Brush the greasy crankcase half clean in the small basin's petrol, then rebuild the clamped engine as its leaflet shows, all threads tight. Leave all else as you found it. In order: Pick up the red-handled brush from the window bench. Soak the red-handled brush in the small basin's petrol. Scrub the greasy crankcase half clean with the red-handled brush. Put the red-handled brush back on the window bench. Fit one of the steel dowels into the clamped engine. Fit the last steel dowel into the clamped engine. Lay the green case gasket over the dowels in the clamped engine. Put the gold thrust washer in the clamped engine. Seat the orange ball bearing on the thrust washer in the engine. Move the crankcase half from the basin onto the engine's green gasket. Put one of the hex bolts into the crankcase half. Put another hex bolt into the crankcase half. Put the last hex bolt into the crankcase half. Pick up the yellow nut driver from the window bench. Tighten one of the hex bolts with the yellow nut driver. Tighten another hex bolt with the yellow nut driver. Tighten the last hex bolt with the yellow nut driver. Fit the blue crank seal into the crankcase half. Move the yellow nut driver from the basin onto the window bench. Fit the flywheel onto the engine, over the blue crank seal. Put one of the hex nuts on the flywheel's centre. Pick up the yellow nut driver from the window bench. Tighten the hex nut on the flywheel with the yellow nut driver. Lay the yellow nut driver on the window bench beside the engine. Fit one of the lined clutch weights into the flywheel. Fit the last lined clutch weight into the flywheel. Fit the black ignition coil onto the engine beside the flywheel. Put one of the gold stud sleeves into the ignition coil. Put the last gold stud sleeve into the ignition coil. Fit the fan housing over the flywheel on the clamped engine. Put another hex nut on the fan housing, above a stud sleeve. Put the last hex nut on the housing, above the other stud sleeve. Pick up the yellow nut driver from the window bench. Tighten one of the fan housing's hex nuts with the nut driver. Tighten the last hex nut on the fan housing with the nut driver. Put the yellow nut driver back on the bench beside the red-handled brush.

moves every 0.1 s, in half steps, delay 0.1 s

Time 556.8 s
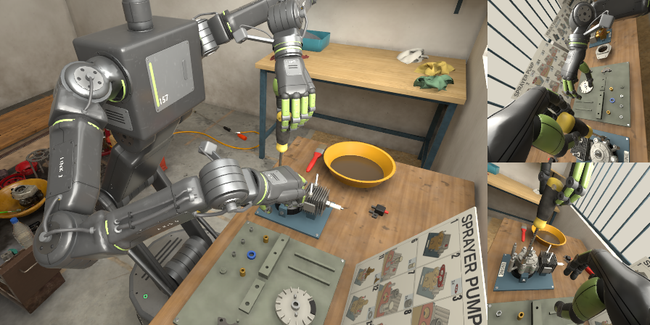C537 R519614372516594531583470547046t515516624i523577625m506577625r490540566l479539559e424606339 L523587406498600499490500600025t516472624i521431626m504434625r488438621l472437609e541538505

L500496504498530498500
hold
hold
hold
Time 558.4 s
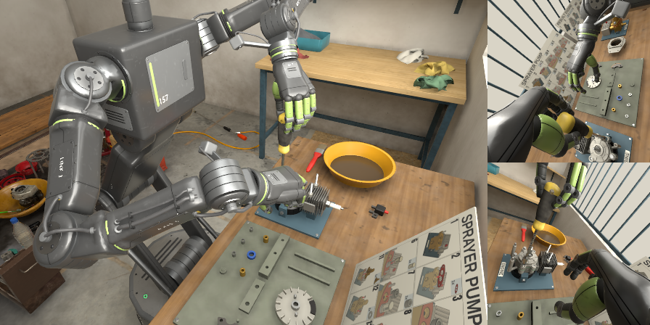C537 R520614372516594531583470547046t515516624i523577625m506577625r490540566l479539559e424605340 L524589408500600498472502596025t516472624i521431626m504434625r488438621l472437609e539534506

hold
L498498504500500500500
hold
L498498502500504500500
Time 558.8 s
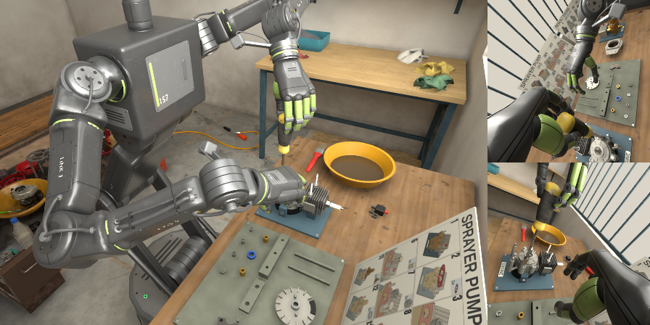C537 R519614372516594531583470547046t515516624i523577625m506577625r490540566l479539559e424605340 L524589408500600498473502596025t516472624i521431626m504434625r488438621l472437609e539535506

L498498502500508500500
L498498502500510500500t502463484
L498500502500510500500
L500502504500508500500
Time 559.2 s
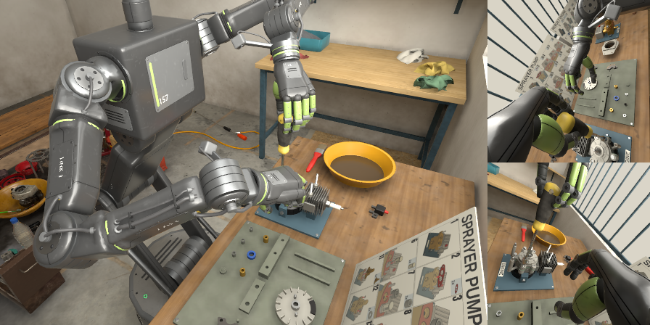C537 R519614372516594531583470547046t515516624i523577625m506577625r490540566l479539559e424605340 L523589408500600498478502598025t516472624i521431626m504434625r488438621l472437609e540536506

L500502504500508500500
L498500502498508500500
L498500502498508500500
L500500502500510500500
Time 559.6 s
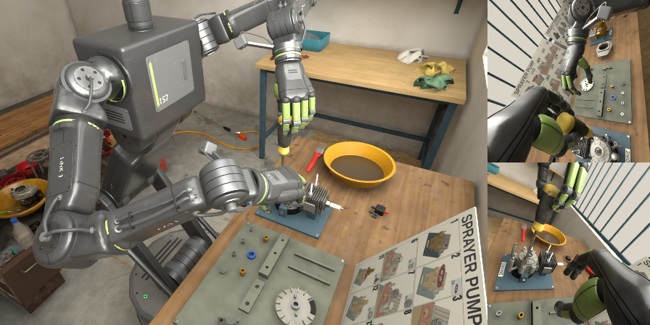C537 R519614372516594531583470547046t515516624i523577625m506577625r490540566l479539559e424605340 L523590408500600498484502599025t515472624i521431625m504433625r488438621l472437609e541537507

L500500502500510500500
L498498504500508500500
L498498504500508500500
hold
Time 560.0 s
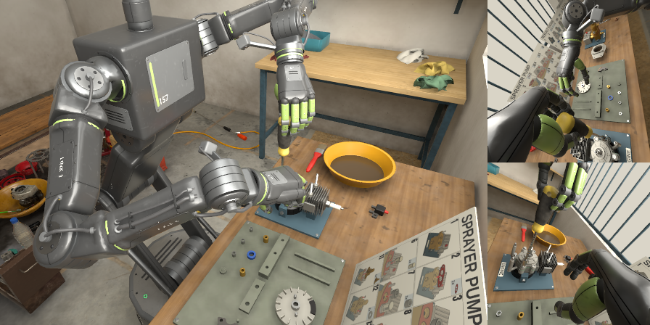C537 R519614372516594531583470547046t515516624i523577625m506577625r490540566l479539559e424605340 L523591408500600498491502600025t515472624i521431625m504433625r488438621l472437609e541539507

Lt505463484
L500498502
hold
L498498502500504500500
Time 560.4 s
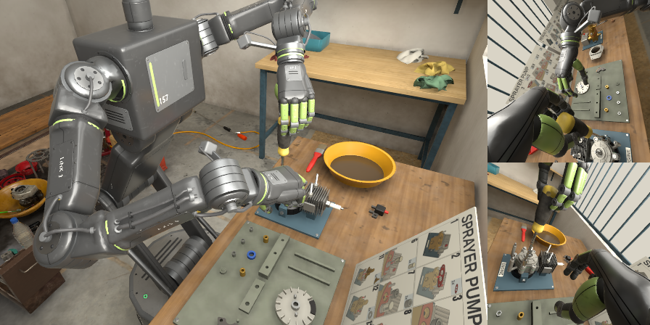C537 R519614372516594531583470547046t515516624i523577625m506577625r490540566l479539559e424605340 L523591408500600498494502600025t515473624i521431625m504433625r488438621l472437609e541540507

L498498502500524500500e504510500
L500498502500546500500
L500498502500568500500e520566484
L500498504500584500500
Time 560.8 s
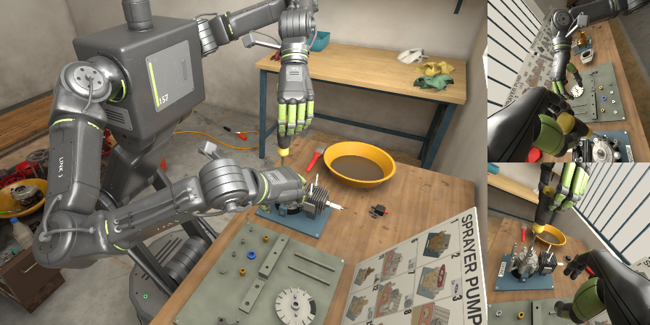C537 R519614372516594531583470547046t515516624i523577625m506577625r490540566l479539559e424605339 L523591408500600498512502599025t516473624i521431625m504434625r488438621l472437609e542543507

L500500502498590500500
L500500502498590500500
L500500502500590500500
L498500500500592498500e489514412
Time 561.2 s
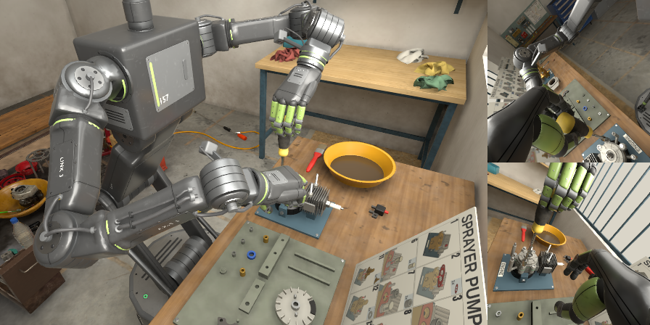C537 R520614372516594531583470547046t515516624i523577625m506577625r490540566l479539559e424605340 L524591408498600499570502571025t516473624i521431625m504434625r488438621l472437609e545556498

L498500500500592498500
L500500502500588498500e475490411
Re500496498 L500500502500574498500
L500498502500558498500
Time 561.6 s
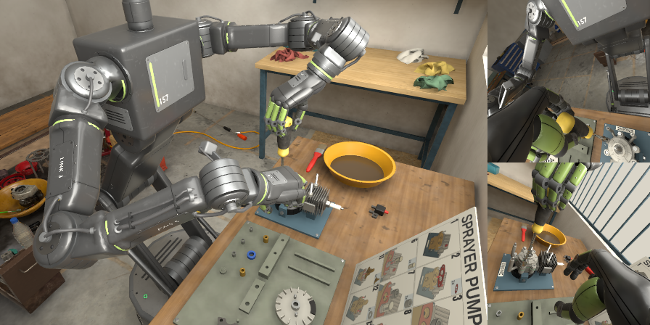C537 R519614372516594531583470547046t515516624i523577625m506577625r490540566l479539559e424606339 L524591408498600500599502511025t516473624i521431625m504434625r488438621l472437609e542558479

L498498504500532498500
L500498504500510498500
hold
hold
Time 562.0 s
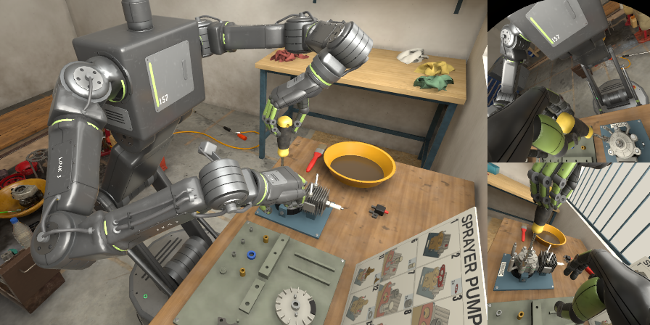C537 R519614372516594531583470547046t515516624i523577625m506577625r490540566l479539559e423605339 L524592408499600500599501483025t516473624i521431625m504434625r488438621l472437609e539557472

L498498504t503471490i499521493m500510496
Lt501490498i500507499m500504499
Lt500501500i500499500m500499500r500499500l500499500
Lt500503500i500497500m501497500r500496500l500496500
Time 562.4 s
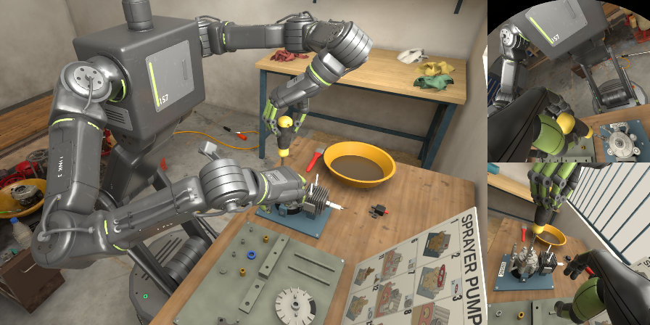C537 R519614372516594531583470547046t515516624i523577625m506577625r490540566l479539559e423605339 L524592408499600500599501483026t516474624i521431626m504434625r488438621l472437609e539557472

Lt500504500i500495500m500495500r500494500l500494500
Lt500511499i500489499m500488499r500489500l500487500
Lt500509500i500493500m500492500r500488500l500487500
Lt499505500i500498500m500496500
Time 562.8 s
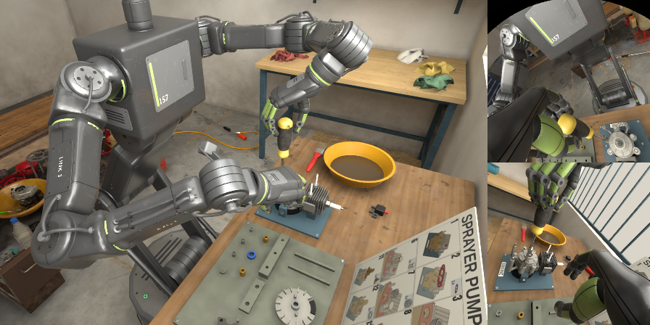C537 R519614372516594531583470547046t515516624i523577625m506577625r490540566l479539559e423605339 L524592408499600500599501483039t516480624i521424626m504427625r488431622l472429609e539557472

Lt499500500i500502500
L500498502500494500500
L498500504500484500500
L498500504500458500500
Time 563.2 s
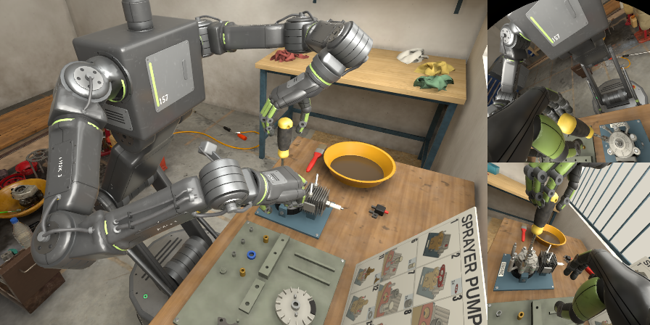C537 R519614372516594531583470547046t515516624i523577625m506577625r490540566l479539559e423605339 L524591408499600501599501485047t515484624i521422625m504422625r488423622l472420609e539557472

L500500504500430500500
L499500506498410498500e525496587
L497500506498402498500
L497500506500398500500e511476588
